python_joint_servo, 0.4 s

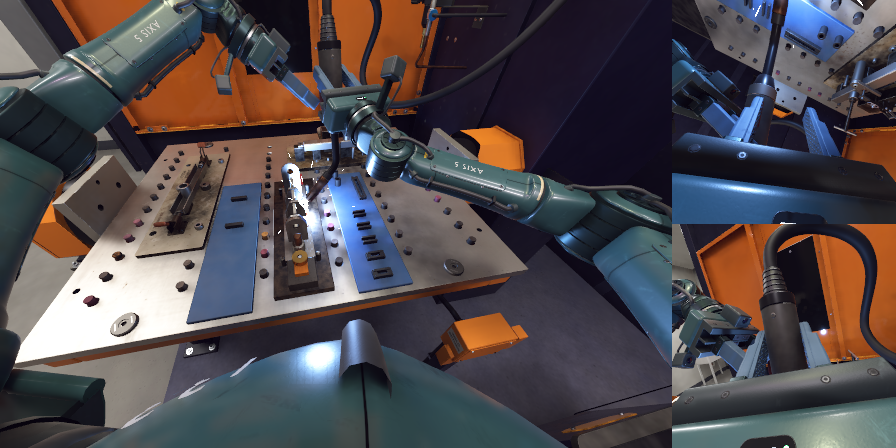R joints 79 22 -79 100 -30 -44 -79, 597 60 286, 80 50 34, 54 -84 -3, 40. L joints 98 30 -73 59 -60 81 -31, 603 105 239, 12 -72 -69, 91 36 -22, 52. Torso joints 254. Base. Head 5 45. Camera 111 7 384, 70 6 -71, 9 -100 0
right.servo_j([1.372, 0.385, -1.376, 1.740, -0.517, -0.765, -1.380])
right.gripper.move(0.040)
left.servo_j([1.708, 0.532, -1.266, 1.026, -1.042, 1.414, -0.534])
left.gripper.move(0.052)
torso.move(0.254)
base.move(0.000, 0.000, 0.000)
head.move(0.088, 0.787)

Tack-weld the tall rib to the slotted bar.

right.servo_j([1.370, 0.382, -1.373, 1.735, -0.540, -0.765, -1.378])
right.gripper.move(0.030)
left.servo_j([1.705, 0.548, -1.263, 1.041, -1.040, 1.414, -0.534])
